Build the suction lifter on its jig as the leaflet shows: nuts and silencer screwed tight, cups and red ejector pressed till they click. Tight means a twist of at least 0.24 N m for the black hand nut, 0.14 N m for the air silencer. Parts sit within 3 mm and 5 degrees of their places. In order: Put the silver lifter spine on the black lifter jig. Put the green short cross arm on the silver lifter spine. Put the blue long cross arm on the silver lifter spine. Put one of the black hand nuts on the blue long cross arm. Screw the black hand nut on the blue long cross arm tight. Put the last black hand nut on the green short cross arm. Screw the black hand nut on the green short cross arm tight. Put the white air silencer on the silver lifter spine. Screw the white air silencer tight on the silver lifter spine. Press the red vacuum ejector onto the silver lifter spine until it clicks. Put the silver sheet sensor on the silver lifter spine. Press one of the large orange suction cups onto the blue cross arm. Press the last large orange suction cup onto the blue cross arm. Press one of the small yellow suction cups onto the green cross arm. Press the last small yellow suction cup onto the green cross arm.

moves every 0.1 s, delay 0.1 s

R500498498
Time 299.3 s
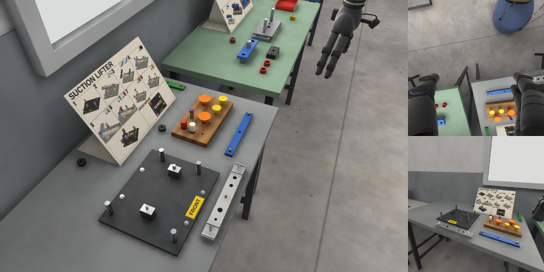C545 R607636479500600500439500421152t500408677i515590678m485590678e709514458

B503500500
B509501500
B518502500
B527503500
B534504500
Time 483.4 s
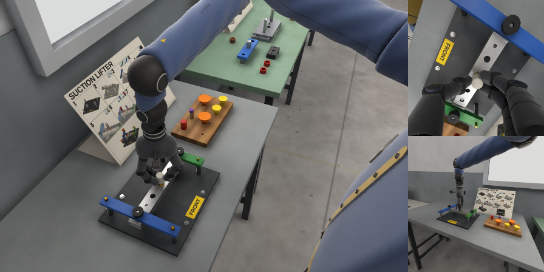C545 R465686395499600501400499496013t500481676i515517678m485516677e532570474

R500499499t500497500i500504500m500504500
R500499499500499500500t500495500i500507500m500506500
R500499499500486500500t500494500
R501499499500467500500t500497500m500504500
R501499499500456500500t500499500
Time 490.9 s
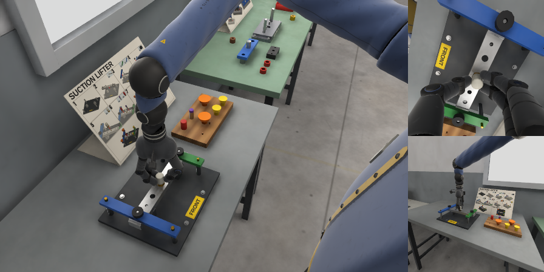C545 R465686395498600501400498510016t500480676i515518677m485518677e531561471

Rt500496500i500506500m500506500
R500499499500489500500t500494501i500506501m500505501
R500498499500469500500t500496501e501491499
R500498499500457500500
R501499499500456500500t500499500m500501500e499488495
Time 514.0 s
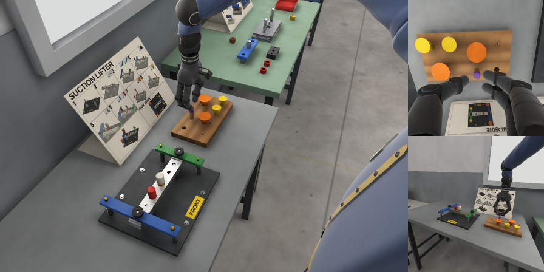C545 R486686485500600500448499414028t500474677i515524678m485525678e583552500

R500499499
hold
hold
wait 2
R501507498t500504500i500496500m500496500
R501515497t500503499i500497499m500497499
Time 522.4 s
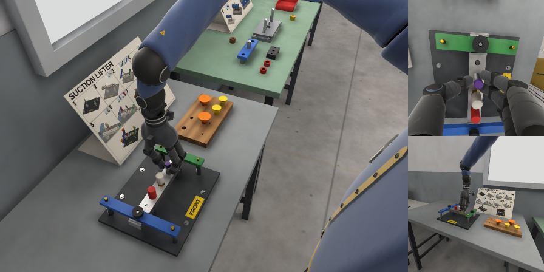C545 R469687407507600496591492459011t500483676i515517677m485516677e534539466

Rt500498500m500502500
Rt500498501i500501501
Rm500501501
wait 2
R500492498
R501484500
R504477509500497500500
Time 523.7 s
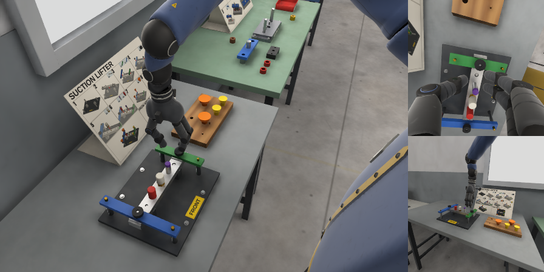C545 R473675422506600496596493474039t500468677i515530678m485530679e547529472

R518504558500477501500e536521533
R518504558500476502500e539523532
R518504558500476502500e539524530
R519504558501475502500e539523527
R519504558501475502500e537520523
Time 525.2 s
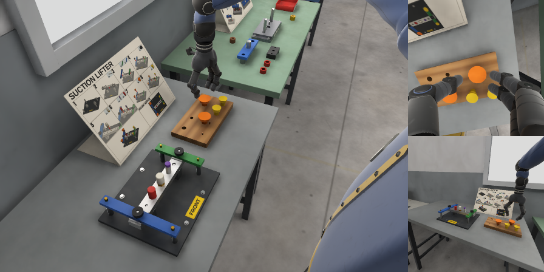C545 R498687505499600499568502573056t500460677i515538678m485538679e599557506

R500501498
hold
hold
hold
hold
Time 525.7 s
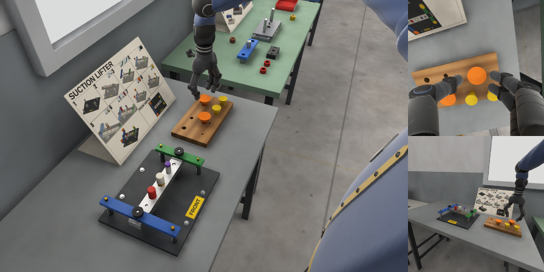C545 R498688505500600499568501574056t500460677i515538678m485538679e599560506

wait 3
R500506498501500500500t500501500i500499500m500499500
R501513499
R501516499501500500500
R501515499
R501513499
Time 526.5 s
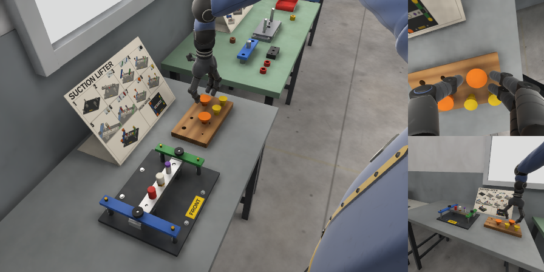C545 R498694505500600500568500574054t500461677i515538678m485538679e597562507

R501509499
R500504498
hold
hold
Rt500504500i500495500m500495500
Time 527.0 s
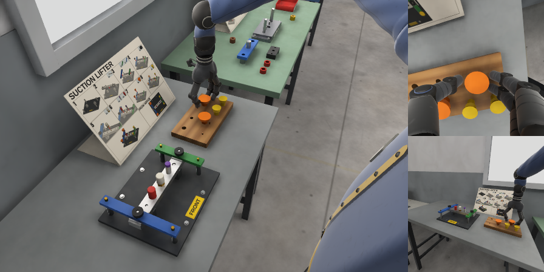C545 R498699505500600500568500574054t500461677i515538678m485538679e597565507

Rt500505500i500494500m500494500
Rt500505500i500494500m500494500
Rt500505500i500494500m500494500
Rt500505500i500494500m500494500
Rt500505500i500494500m500494500
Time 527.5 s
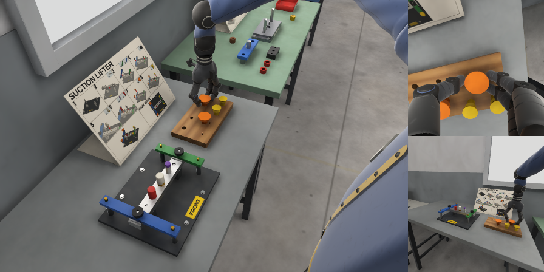C545 R498699505500600500568500574040t500468677i515530678m485530679e597565507

Rt500505500i500494500m500494500
Rt500501500i500498500m500499500
Rt500510497i500493497m500492497
Rt500519493i500486495m500485495
Rt500526490i500481493m500480493
hold
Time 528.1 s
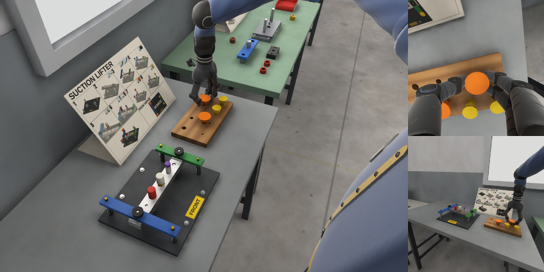C545 R498699505500600501568500574030t500472676i515525678m485525678e597565507

Ri500481493m500480493
hold
Ri500481494
hold
R501497499
R501493499
R500487499
R500483498
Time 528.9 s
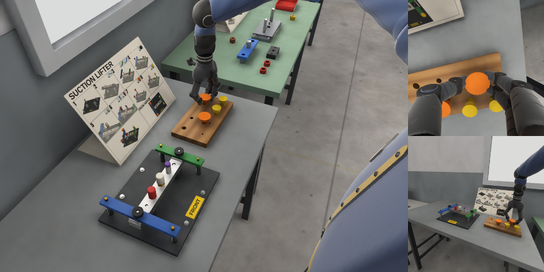C545 R498697505500600501568500574028t500474676i515524677m485525678e597565507

R500483498
R500489498
hold
hold
hold
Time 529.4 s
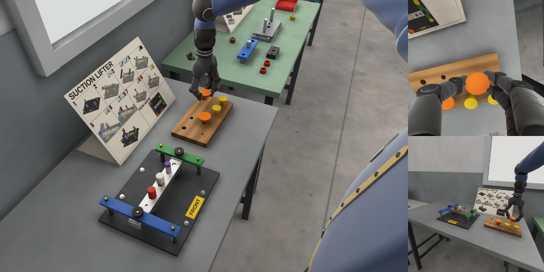C545 R498692505499600501568500574028t500474676i515524677m485525678e598562507

R498494496
R494490491e494495498
R487487482e487493496
R479486473e479494494
R471487464501500499500
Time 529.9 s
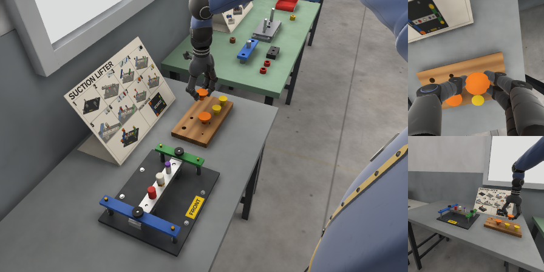C545 R494688500499600500568500574028t500474676i515524677m485525678e595559506

R466489457
R464490454500500499500
R464490454500500499500
R464489453500501499500e456496481
R465489453e457494479
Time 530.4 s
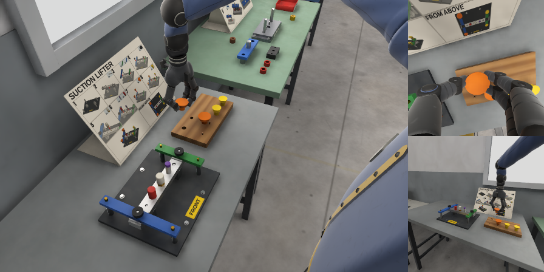C545 R475683477501600501568498573028t500474676i515524677m485525678e575557499

R465489451500500499500e456497477
R467490450501500499500
R470491449
R473490448500501499500
R477490446e462485468
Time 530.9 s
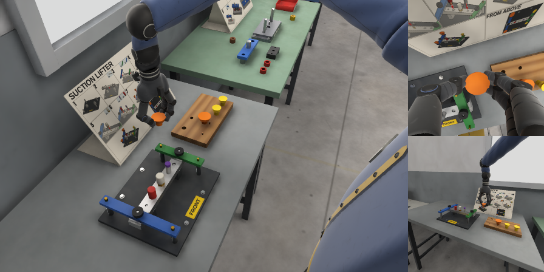C545 R457678449503600502569496573028t500474676i515524677m485525678e551554485

R480490444e463480465
R483489442501500499500
R484491442
R485491443500500499500
R485491443e469490462
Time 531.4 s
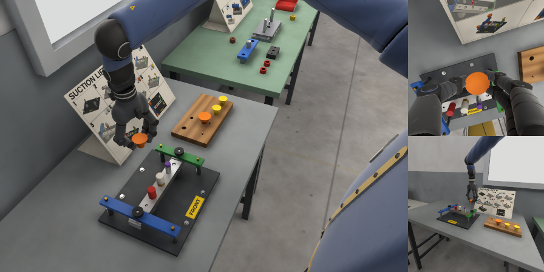C545 R446673418505600503569494572028t500474676i515524677m485525678e532548467

R485491442500501499500e469483456
R485492442e471491459
R486497447
R488503455500500500500
R492508468
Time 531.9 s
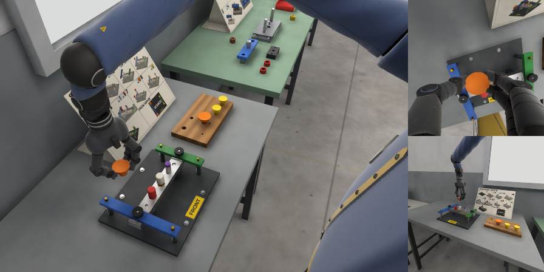C545 R438671388507600504570493571028t500474676i515524677m485525678e516543446

R495511481500500500500
R499511491
R501508497
R501504498
R501501499
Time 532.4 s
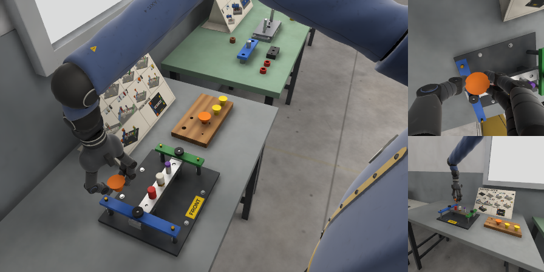C545 R436676381507600504570492571028t500474676i515524677m485525678e510547439

R501500499
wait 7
R501499499
hold
hold
hold
R492501495
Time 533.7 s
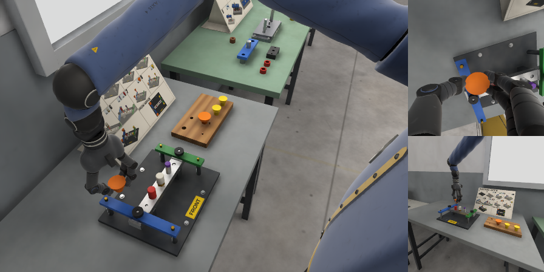C545 R437677381507600504570493571028t500474676i515524677m485525678e510548440

R483503492501500500500
R480504491502500500500
R481503492502500500500
R487504494
R494506496
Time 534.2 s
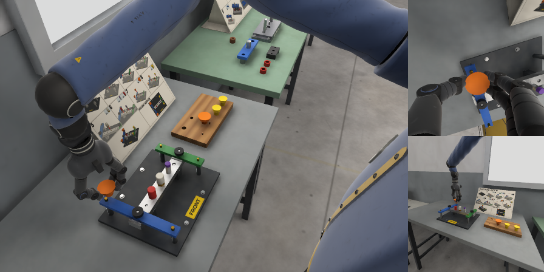C545 R429678378507600505570491571028t500474676i515524677m485525678e505550432

R498508498501500501500
R500508500
R501508500
R501508499
R501510499
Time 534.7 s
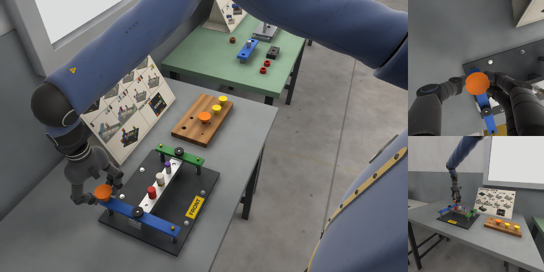C545 R427683377507600506570491571028t500474675i515524677m485525678e503553429

R500508499
R501505499
hold
hold
R501502499
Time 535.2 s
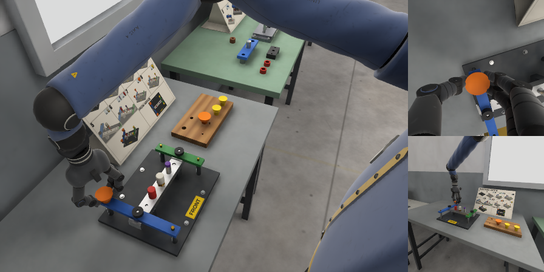C545 R427685377506600506570491571028t500474675i515524677m485524678e503555429

R501500499
R501498499
R501497499
R501497499
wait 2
R501499499t500511497i500490497m500489497
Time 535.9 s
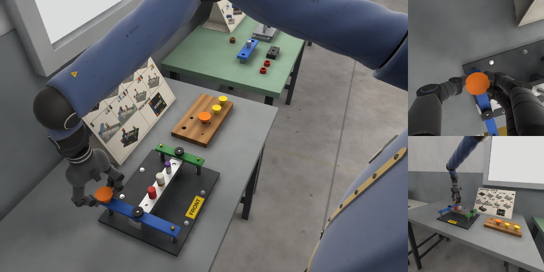C545 R427685377506600506570491571028t500474675i515524678m485525678e503555430

Rt500501500i500499500m500499500
R501499499t500499500i500501500m500501500
R500500499t500498500i500503500m500503500
Rt500497500i500504500m500504500
Rt500492500i500509500m500509500
R501499499t500491500i500510500m500510500
Rm500507500
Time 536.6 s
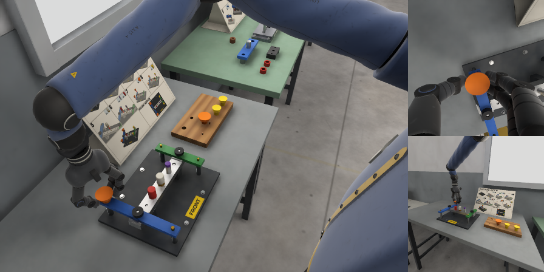C545 R427685377507600506570491571039t500469676i515530678m485530678e503555429

hold
Rt500499501i500501500
hold
hold
R501493499
R501485499
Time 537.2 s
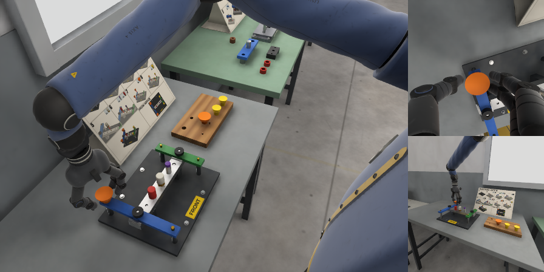C545 R427685377507600506570491571053t500462677i515537678m485537678e503555429

R502473502500501500500
R506464507500502500500t500498500i500501500m500502500
R513463516500504500500
R520468526500506500500e521478525
R528480538500508500500i500501500e527478532
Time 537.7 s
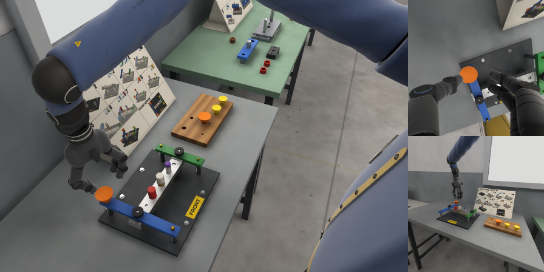C545 R431669383506600506573491568055t500460677i515538678m485538678e508545434

R533490545500509500500e531478535
R535498547500511500500e533488539
R535501547500512501500e534498543
R535504546500512501500e535504543
R535503547500512501500e537504541
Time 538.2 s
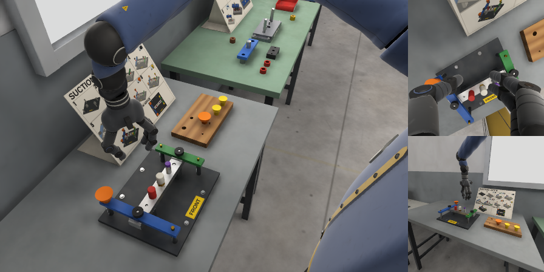C545 R448666408505600505585493552056t500460677i515538678m485539678e526536456

R535503547500513500500
R535502547500514500500
R535503547500514501500
R534503546500513501500e543506533
R535503546500513501500e543504529
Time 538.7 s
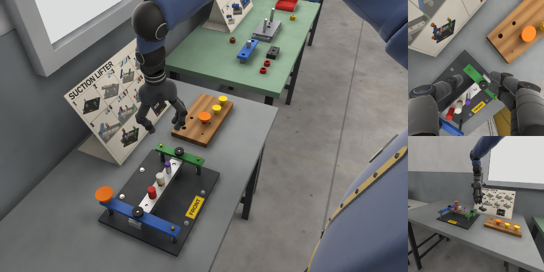C545 R468669435503600503596496529056t500460677i515538678m485539678e550538479

R534503546500513501500
R535503546500513501500
R534504546500512501500
R533507545500511501500e547518525
R532510542500510500500
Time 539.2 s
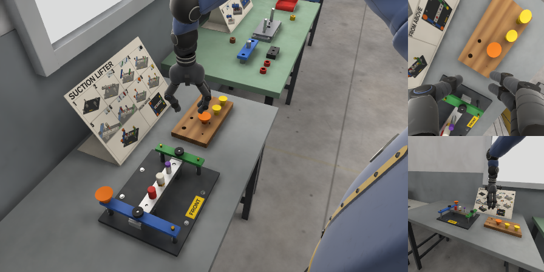C545 R487671462501600501600499505056t500460677i515538678m485539678e577542495

R527517535500509500500
R520524526500508501500
R512527515501506501500
R505524506501504500500
R502517500
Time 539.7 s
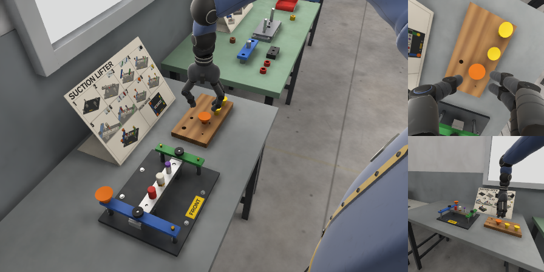C545 R498684478500600500600500490056t500460677i515538678m485539678e593553504

R500510499
R500505498
R501502498
hold
R500499499
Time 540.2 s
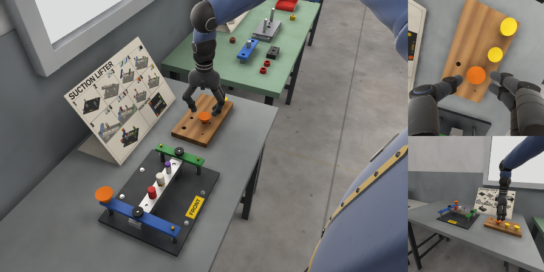C545 R498689478500600501599500489056t500460677i515538678m485539678e592556504

hold
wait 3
R501506499500501501500t500501500m500499500e501503501
R501514499t500504499i500498499m500497499
R500516499t500501500i500499500m500499500
R500515498m500499500
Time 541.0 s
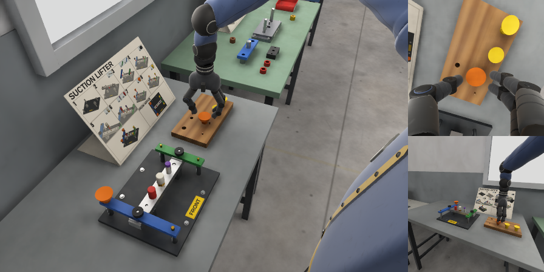C545 R498692478500600501599500488054t500461677i515538678m485538678e592558504

R501513498t500499500
R501509498
R500504498
hold
hold
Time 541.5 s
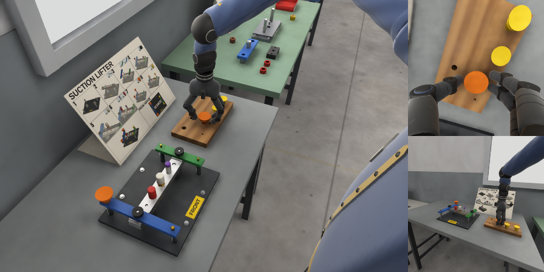C545 R498699478500600501599500488053t500461677i515537678m485537678e590562505

Rt500504500i500496500m500496500
Rt500505500i500495500m500495500
Rt500505500i500495500m500495500
Rt500505500i500495500m500495500
Rt500505500i500495500m500495500
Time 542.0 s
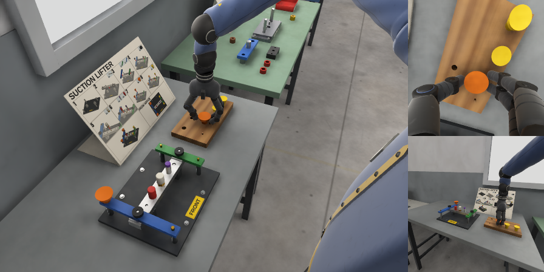C545 R498699478499600501599501488044t500466676i515533678m485532678e590562505

Rt500505500i500495500m500495500
Rt500505500i500495500m500495500
Rt500500501i500495500m500495500
Rt500501500i500499500m500499500
Rt500511497i500494498m500494498
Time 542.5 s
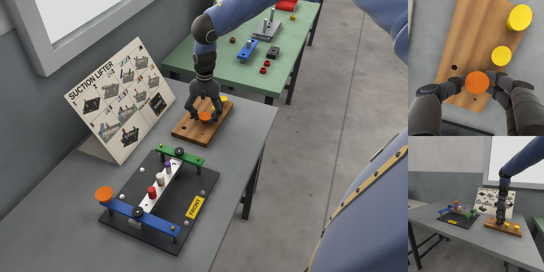C545 R498699478499600501599501488034t500470677i515527678m485526678e590562505

Rt500521492i500487495m500487495
Rt500526489i500481493m500482493
Rm500482494
Rt500523491i500480494m500481494
R500497499
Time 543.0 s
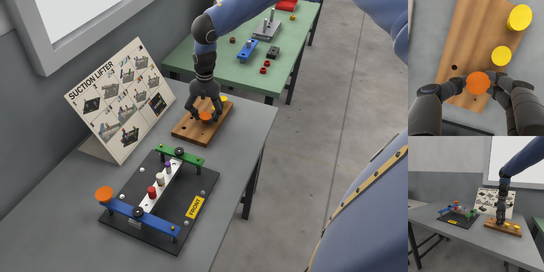C545 R498699478499600501599501488029t500474675i515527677m485525677e590562505

R500493499
R501488499
R501483499
R500482499
R500488498
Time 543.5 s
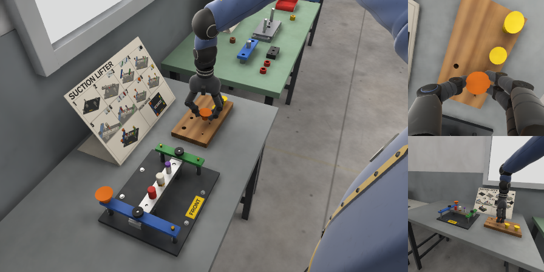C545 R498693478499600501599501488029t500474675i515527678m485525677e592560505

hold
hold
hold
R500492498
R500485496
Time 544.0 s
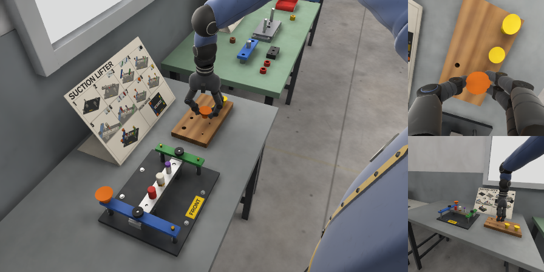C545 R498692478500600501599501488029t500474675i515527678m485525677e592558505

R498478486500498500500e499488497
R497475474500497500500e494485495
R495477459500496499500e485487493
R494481448500495499500e476489490
R493486442500495499500e470491488
